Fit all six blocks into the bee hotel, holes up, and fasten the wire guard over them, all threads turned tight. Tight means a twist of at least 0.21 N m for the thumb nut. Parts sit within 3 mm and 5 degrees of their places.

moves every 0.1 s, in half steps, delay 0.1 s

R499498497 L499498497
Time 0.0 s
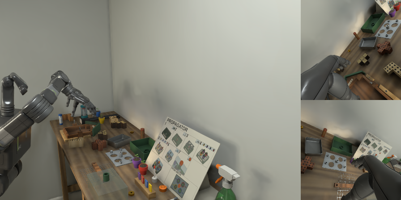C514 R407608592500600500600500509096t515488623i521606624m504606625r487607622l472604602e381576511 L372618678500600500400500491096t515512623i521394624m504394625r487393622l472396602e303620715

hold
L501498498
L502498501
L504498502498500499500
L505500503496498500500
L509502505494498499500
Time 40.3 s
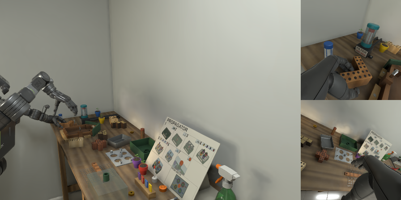C514 R379608598500600500600500509096t515488623i521606624m504606625r487607622l472604602e354576518 L329672724574567493491500400043t515482624i524425625m506424625r490460564l478460558e219614694

Lr500500502
Lr500500502
Ll500501501
L504500497
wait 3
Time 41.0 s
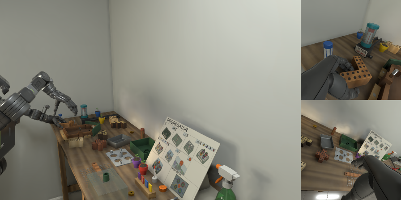C514 R379608598500600500600500509096t515488623i521606624m504606625r487607622l472604602e354576518 L330672724574567493491500400043t515482624i524425625m506424625r490460566l478461560e219614695

L501478498
L501456498499504502500
L501434503502518510500
L504424505504534518500
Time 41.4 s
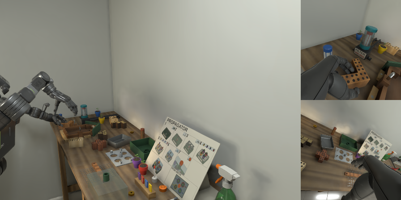C514 R379608598500600500600500509096t515488623i521606624m504606625r487607622l472604602e354576518 L329666724572569490487500401043t515482624i524425625m506424625r490460566l478461560e220605693

L511434508507546522500
L514452508510550524500
L516466508512552524500
L517472507513552523500e616390483
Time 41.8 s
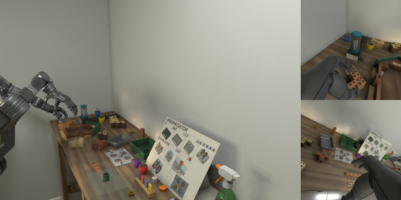C514 R379608598500600500600500509096t515488623i521606624m504606625r487607622l472604602e354576518 L331657725557579476461501408043t515482624i524425625m506424625r490460566l478461560e231580689

L518474505515554524500e595428492
L516480504516554525500e570462501
L520482506522562523500
L527482510528572524500
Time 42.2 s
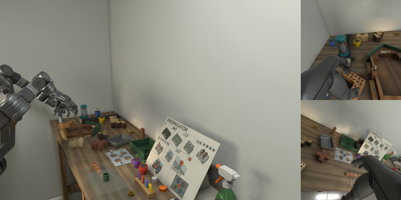C514 R379608598500600500600500509096t515488623i521606624m504606625r487607622l472604602e354576518 L333653726532589469430500428043t515482624i524425625m506424625r490460566l478461560e250564687

L533488511536580522500
L535498512542584518500
L530510507539578512500
L519520503536568505500
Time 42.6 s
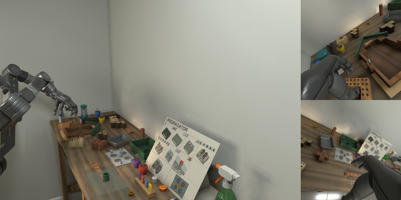C514 R380608598500600500600500509096t515488623i521606624m504606625r487607622l472604602e354576518 L339652730503599485402500481043t515482624i524425625m506424625r490460566l478461560e262564693

L510522498529552502500
L504520497521538500500
L502510496512520499500
L499504497
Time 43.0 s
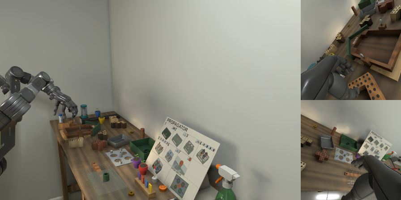C514 R379608598500600500600500509096t515488623i521606624m504606625r487607622l472604602e354576518 L340656730500600499400500508043t515482624i524425625m506424625r490460566l478461560e263568697

hold
L498498499500500500500
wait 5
L497498496
hold
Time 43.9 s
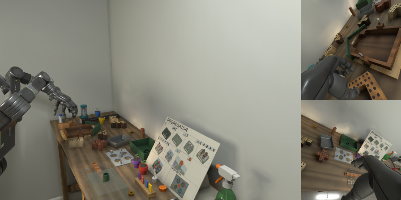C514 R379608598500600500600500509096t515488623i521606624m504606625r487607622l472604602e354576518 L340657730500600500400500510043t515482624i524425625m506424625r490460566l478461560e262569698

hold
hold
L501508498
L502518496
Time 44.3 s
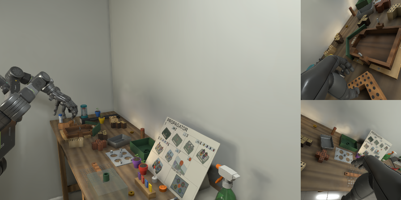C514 R379608598500600500600500509096t515488623i521606624m504606625r487607622l472604602e354576518 L340657730500600500400500510043t515482624i524425625m506424625r490460566l478461560e262569698

L502532496
L500536496
L499536497
L499532497t500497500i500502500m500502500
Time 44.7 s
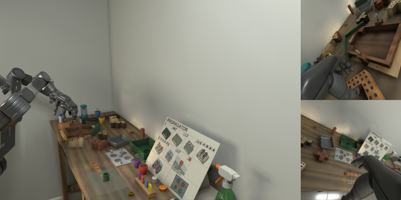C514 R379608598500600500600500509096t515488623i521606624m504606625r487607622l472604602e354576518 L340664730500600500400500510043t515482624i524425625m506424625r490460566l478461560e263572701

L499522497t500495500i500505500m500505500
L499514497t500495500
Lt500496500i500504500m500504500
Lt500496500i500504500m500504500
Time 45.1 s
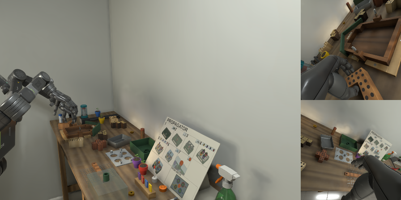C514 R379608598500600500600500509096t515488623i521606624m504606625r487607622l472604602e354576518 L340668730500600500400500510033t515477624i524430625m506429625r490460566l478461560e264574703

Lt500496500i500504500m500504500
Lt500496500i500504500m500504500
Lt500496500i500505500m500504500
Lt500499500i500501500m501500500
Lt500494498i500502499m500501499r500500499
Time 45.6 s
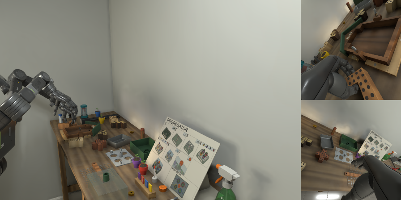C514 R379608598500600500600500509096t515488623i521606624m504606625r487607622l472604602e354576518 L340668730500600500400500510026t515475625i524434626m506433625r490460566l478461560e264574702

Lt501490497i499503498m500503498r500500497l501500497
Lt501488497i499505499m500505498
L499486497r500500497
L499466497i499506499r500500497l501500497
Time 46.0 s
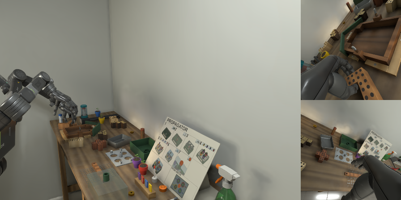C514 R379608598500600500600500509096t515488623i521606624m504606625r487607622l472604602e354576518 L340668730500600500400500510025t515473624i524433625m507433625r490460563l479461557e263574702

L499432497t501490498
L499398497r500500497e488460459
L506378492500498500500r500500497l500500498e489454449
L519376478500496500500e489460453
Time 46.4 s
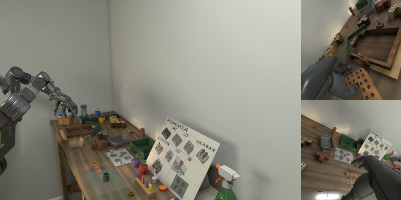C514 R379608598500600500600500509096t515488623i521606624m504606625r487607622l472604602e354576518 L341651730500600500400500509025t515473624i523433625m507433625r490460559l479461554e261566695

L540408455500486500500e497466460
L565450426500472500500r500499498l500499499e516468466
L577490412499462502500e532472474
L575504415500462500500e537482486
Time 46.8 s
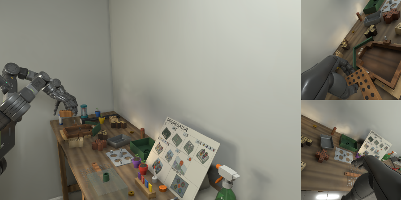C514 R379608598500600500600500509096t515488623i521606624m504606625r487607622l472604602e354576518 L349639720500600500400500497025t515473624i523433625m507433625r491460558l479460552e262561689

L562506436499468497500r499499499l500499499e531492496
L537502461497480496500e520498501
Le507500504
Lr500498499l500499499
